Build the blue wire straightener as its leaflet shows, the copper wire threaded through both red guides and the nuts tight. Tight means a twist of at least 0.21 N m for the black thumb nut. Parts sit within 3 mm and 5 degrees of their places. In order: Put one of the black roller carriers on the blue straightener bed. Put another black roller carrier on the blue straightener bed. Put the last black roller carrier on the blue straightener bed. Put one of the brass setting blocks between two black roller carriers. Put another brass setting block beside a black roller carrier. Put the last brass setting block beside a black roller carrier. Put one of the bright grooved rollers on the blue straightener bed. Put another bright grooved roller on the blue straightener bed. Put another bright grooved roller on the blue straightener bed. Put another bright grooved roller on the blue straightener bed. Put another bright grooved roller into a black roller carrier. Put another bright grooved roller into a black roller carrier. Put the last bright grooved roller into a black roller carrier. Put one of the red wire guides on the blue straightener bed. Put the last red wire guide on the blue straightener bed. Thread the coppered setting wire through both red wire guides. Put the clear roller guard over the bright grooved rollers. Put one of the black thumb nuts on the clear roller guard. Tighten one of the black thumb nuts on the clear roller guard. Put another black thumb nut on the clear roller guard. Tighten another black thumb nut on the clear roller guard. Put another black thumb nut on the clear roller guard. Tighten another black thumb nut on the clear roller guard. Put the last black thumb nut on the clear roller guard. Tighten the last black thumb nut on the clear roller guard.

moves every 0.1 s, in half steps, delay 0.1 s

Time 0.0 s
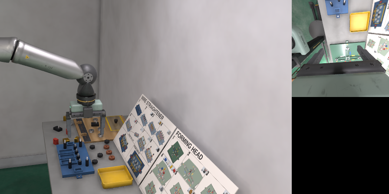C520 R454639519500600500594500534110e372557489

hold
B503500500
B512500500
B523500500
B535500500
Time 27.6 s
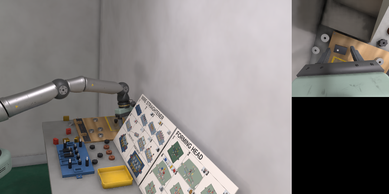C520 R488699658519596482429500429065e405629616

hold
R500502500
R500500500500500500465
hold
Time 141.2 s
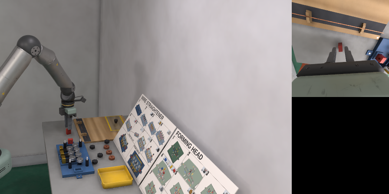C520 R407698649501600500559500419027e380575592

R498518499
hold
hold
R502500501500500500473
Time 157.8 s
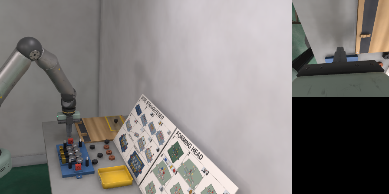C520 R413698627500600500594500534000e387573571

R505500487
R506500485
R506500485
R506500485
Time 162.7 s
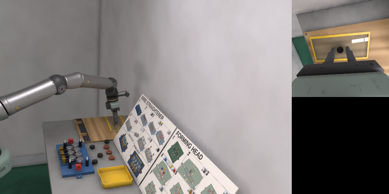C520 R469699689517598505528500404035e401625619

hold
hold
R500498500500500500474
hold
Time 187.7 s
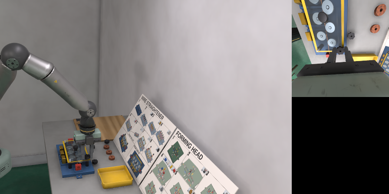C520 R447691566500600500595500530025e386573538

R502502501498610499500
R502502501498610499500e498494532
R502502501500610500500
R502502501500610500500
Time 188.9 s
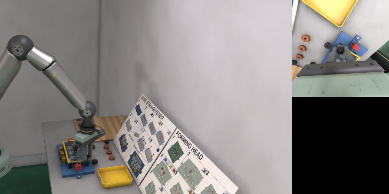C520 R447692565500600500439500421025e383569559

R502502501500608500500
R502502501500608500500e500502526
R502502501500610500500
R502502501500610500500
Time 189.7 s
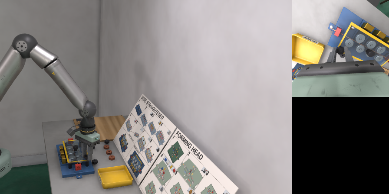C520 R447692565500600500421500561025e382570573

R502502501500572500500
R502502501500528500500
hold
hold
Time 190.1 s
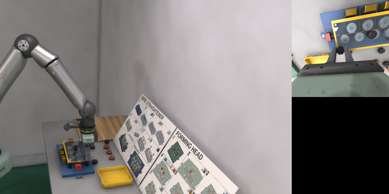C520 R447692565500600500473500596025e382571578

R500500500
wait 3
R500500500500500500515
R500500500500500500509
hold
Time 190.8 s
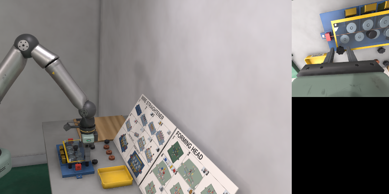C520 R447692565500600500473500596040e382571578

hold
R500500500500490500500
R502502501500448500500
R503502499500406500500
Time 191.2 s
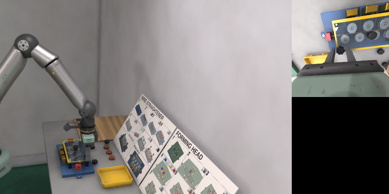C520 R447692565500600500465500594034e382571577

R503500499500390500500
R500498500500388500500
R500500500500388500500
R500500500500388500500e503496462
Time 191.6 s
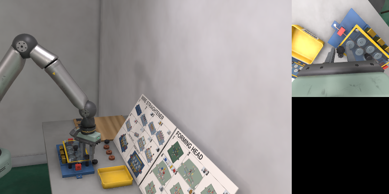C520 R447692565500600500407500536034e383570571

R500500500500388500500
R500500500502390501500
R501500503502388501500
R502500501500388500500
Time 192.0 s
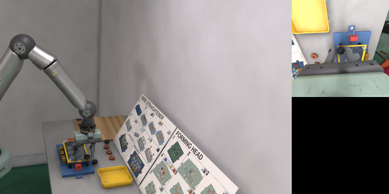C520 R448692566500600500412500452034e383569564

R500500500500388500500
R500500500500388500500e502500464
R498500499500388500500
R498500499500390500500
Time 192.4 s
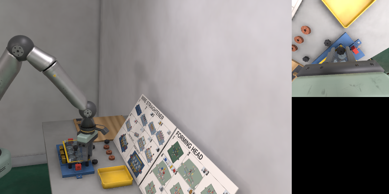C520 R448692566500600500480500402034e384569557

R500500500500388500500
R500500500500388500500
R500500500500388500500
R500500500500388500500e505508461
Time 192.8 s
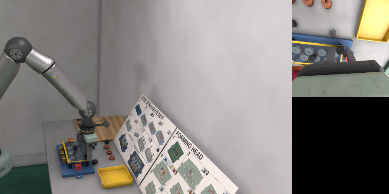C520 R448692566500600500562500421034e384570551

R500500500500388500500
R500500500500390500500
R500500500500390500500
R500500500500400500478
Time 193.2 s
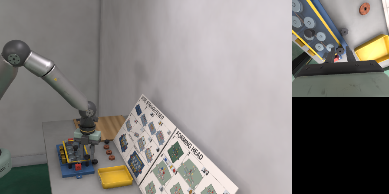C520 R447692566500600500599500485034e385571543

R500500500500440500500
hold
hold
R502500501500506500495
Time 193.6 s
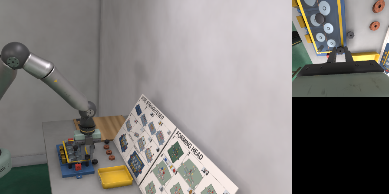C520 R447692566500600500594500533025e386572538

R502500501500528500500
R502500501500554500500e499496513
R502500501500582500500
R502500501500602500500
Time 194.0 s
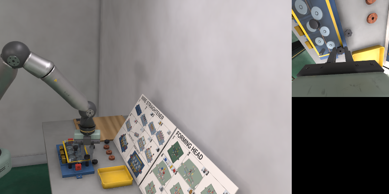C520 R447692566500600500600500505025e386572540

R502500501500612500500
R502500501500614500500
R502502501500614500500
R502502501500614500500e499496528
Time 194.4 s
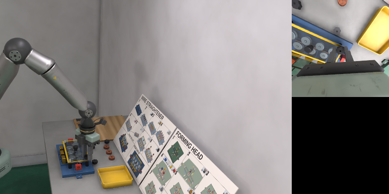C520 R447692566500600500571500429025e385570548

R502502501500612500500
R502502501500612500500
R502502501500614500500
R502502501500614500500
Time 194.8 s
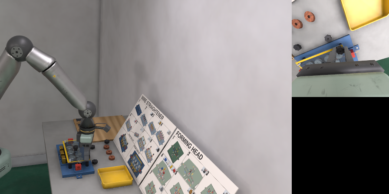C520 R447692565500600500493500400025e384569554

R502502501500612500500
R502502501500612500500e500502526
R502502501500614500500
R502502501500604500500
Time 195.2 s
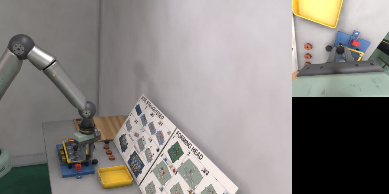C520 R447692565500600500420500440025e383569561

R502502501500562500500
hold
hold
R502502501500508500500
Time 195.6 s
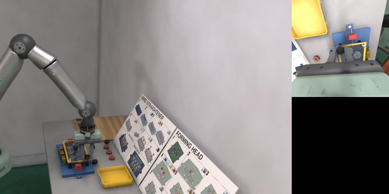C520 R447692565500600500404500473025e383569565

R502502501500534500500
R502502501500560500500
R502502501500572500500
R502502501500576500500
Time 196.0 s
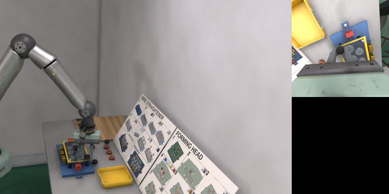C520 R447692565500600500400500503025e383569567

R502502501500576500500e502504516
R502502501500576500500
R502502501500578500500
R502502501500574500500
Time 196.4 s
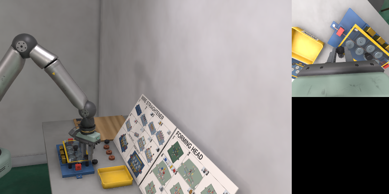C520 R447692565500600500417500555025e383570571

R503502499500548500500
R501500498
hold
hold
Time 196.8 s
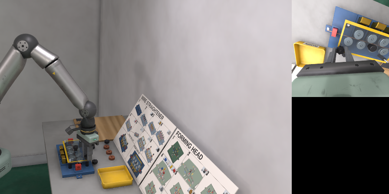C520 R447692566500600500434500575026e383570574

hold
R501500498500504500514
R501500498500504500509
hold
hold
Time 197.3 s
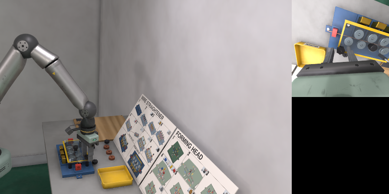C520 R448692565500600500435500576040e383570574

R499498502500498500500
R499484502500492500500
R500472506500480500500
R499476528500458500500
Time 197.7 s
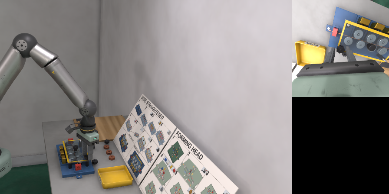C520 R447689566500600500432500573035e382570574

R499488549500438500500
R497496568500424500500
R496500576500416500503
R497500581500414500500
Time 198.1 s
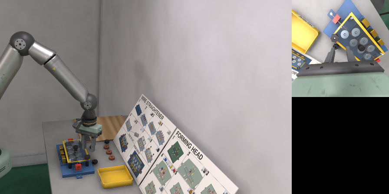C520 R447687575500600500408500539035e379568574

R497500579500414500500e506504502
R497500579502414501500
R497500579502414501500
R497504579500414500500
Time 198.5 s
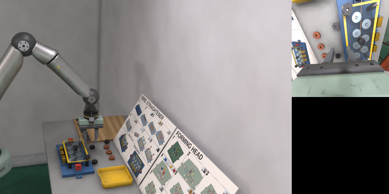C520 R447687595500600500407500464038e380569576

R498508573500414500500
R498522558500414500500
R498536540502416501500
R499544523502430501500
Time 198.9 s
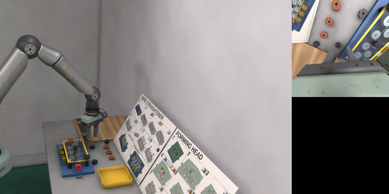C520 R446690610500600499449500414038e384572579

R501540509500448500500
R499522502500470500500
R500506500
hold
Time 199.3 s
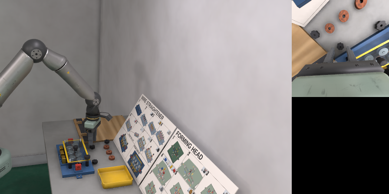C520 R446697612500600500480500402038e389576579

hold
R500510500
R501522498
R503528499e516512498
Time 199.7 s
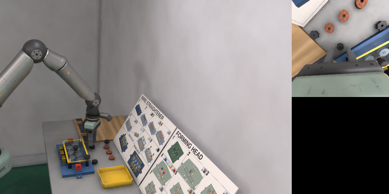C520 R446699612500600500480500402038e390576579

R500528500
R500522500
R499514502501500498500
R500506500
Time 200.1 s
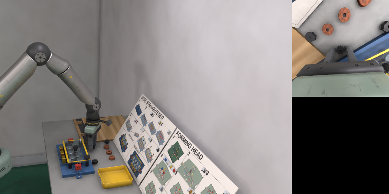C520 R446704612500600500480500402038e393579580

hold
hold
R500500500500500500474
hold
hold
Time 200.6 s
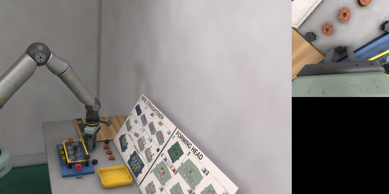C520 R446704612500600500480500402030e393579580

hold
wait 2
R500480500500494500500
R499454497500484500500
R494430482500458500500
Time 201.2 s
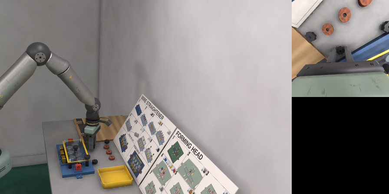C520 R446703612500600500482500402026e392579580

R489418465500432500500
R482430438500422500500
R473454415499418502500
R468478396499418502500
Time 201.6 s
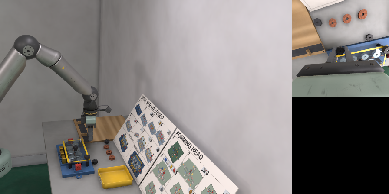C520 R444687604501600500527500404026e383570569

R464494383500422500500
R462500378500424500500
R463500381499424502500e460484440
R468502396499432502500e467488449
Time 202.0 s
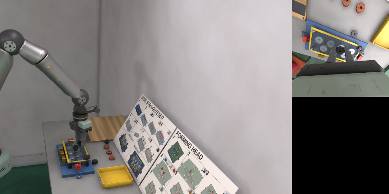C520 R436684579501600501577500436026e374563555

R473504415500444500500
R481512447500456500500
R492518473500470500500
R499514491498484499500
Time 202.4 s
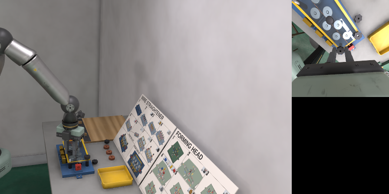C520 R429685560500600501597500476026e368562546

hold
R500500500
hold
hold
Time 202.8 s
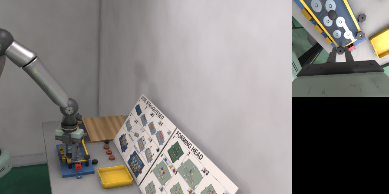C520 R429687559500600500598500483026e369562546

hold
R500502500
R500506500
R500508500
R500510500
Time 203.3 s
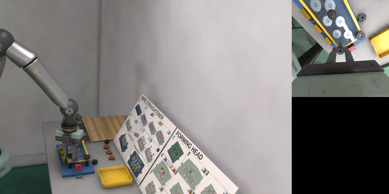C520 R429688559500600500598500483026e370562545

R500510500
R500510500
R500508500
R500508500
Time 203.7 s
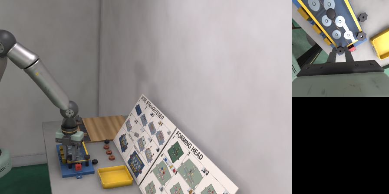C520 R430690559500600500598500482026e371563545

R500506500
R500504500
hold
hold
R500502500500548500500
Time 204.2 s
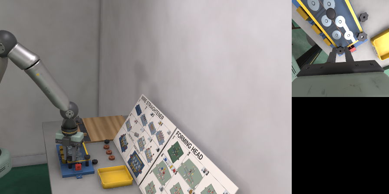C520 R429691559500600500598500482026e372564545

R500502500500596500500
R500502500499612502500
R500502500500612500500
R500502500500612500500e501498518
